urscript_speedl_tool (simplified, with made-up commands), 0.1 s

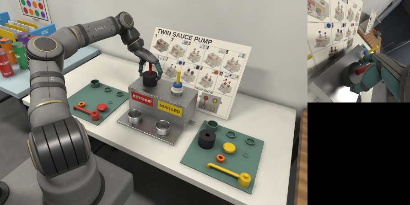R -4 460 787, 0 100 2, 90 1 -44, 54, tips 3 6 103, 20 74 106, 4 73 105. Base. Camera 616, 1 60 80, 100 -2 0

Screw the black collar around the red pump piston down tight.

speedl(in_tool([0.000, 0.000, 0.000, 0.00, 0.00, 0.00]), a=5)
rq_move(52)
set_thumb([0.021, -0.046, 0.005])
set_index([0.000, 0.037, -0.001])
set_middle([0.005, 0.036, 0.000])
set_base([0.000, 0.000, 0.00])
